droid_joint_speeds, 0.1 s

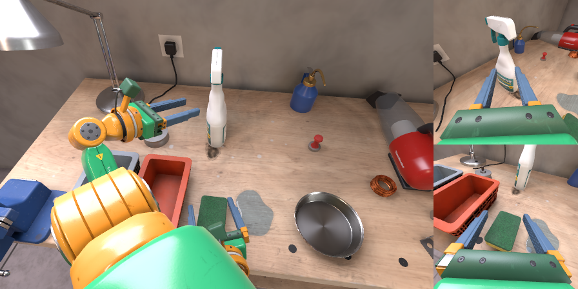R joints 29 -4 -100 98 -20 -51 -123, 221 239 61, 40 81 -44, 90 -44 0, 80. L joints -6 10 84 121 -106 89 -47, 299 431 183, 95 9 -31, 9 -100 1, 40. Torso joints 874. Camera 97 62 557, 39 49 -78, 79 -62 0

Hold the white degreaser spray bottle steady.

[-0.51, -0.17, 0.00, -0.67, -0.81, 0.04, 0.49, 0.00, 0.31, 0.19, -0.59, -0.19, -0.49, -0.30, 0.16, 0.50, 0.000]
